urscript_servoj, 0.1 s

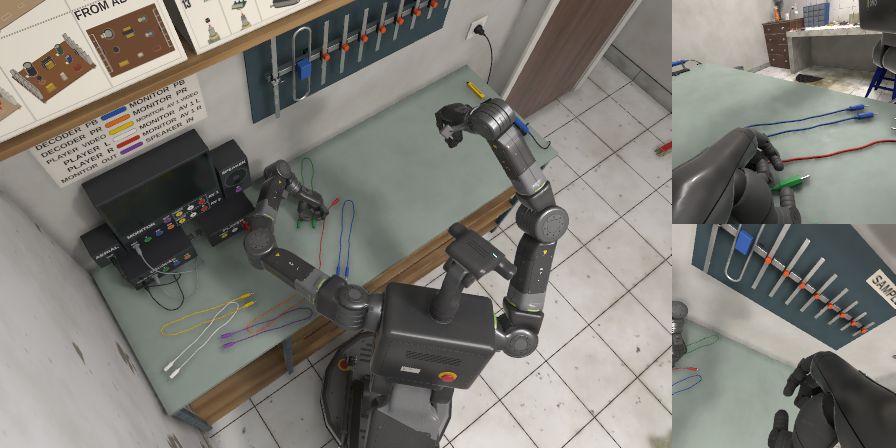R joints 149 -1 -71 45 -82 99 -155, 501 58 527, 0 0 -100, 87 50 0, 8, tips 18 31 106, 18 64 108, 7 43 74, -10 40 66, -22 39 60. L joints 79 63 -72 65 -51 98 112, 450 388 13, -47 -17 -87, -22 97 -8, 11, tips 17 -29 106, 18 -66 108, 7 -44 74, -10 -40 66, -21 -39 60. Torso joints 135. Base. Camera -344 288 1604, 45 1 -89, 15 -99 6
servoj([2.6079, -0.0092, -1.2389, 0.7879, -1.4396, 1.7243, -2.6972]) # right
rq_move(234) # right
set_thumb([0.018, 0.031, 0.106]) # right
set_index([0.018, 0.064, 0.108]) # right
set_middle([0.007, 0.043, 0.074]) # right
set_ring([-0.010, 0.040, 0.066]) # right
set_little([-0.022, 0.039, 0.060]) # right
servoj([1.3824, 1.1068, -1.2531, 1.1395, -0.8923, 1.7059, 1.9607]) # left
rq_move(226) # left
set_thumb([0.017, -0.029, 0.106]) # left
set_index([0.018, -0.066, 0.108]) # left
set_middle([0.007, -0.044, 0.074]) # left
set_ring([-0.010, -0.040, 0.066]) # left
set_little([-0.021, -0.039, 0.060]) # left
set_torso([0.135])
set_base([0.000, 0.000, 0.0000])

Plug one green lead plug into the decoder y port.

rq_move(233) # right
set_little([-0.021, 0.039, 0.060]) # right
servoj([1.3870, 1.1028, -1.2620, 1.1488, -0.9154, 1.6980, 1.9785]) # left
rq_move(214) # left
set_thumb([0.017, -0.023, 0.106]) # left
set_index([0.018, -0.064, 0.108]) # left
set_middle([0.007, -0.044, 0.073]) # left
set_base([0.000, 0.000, -0.0006])
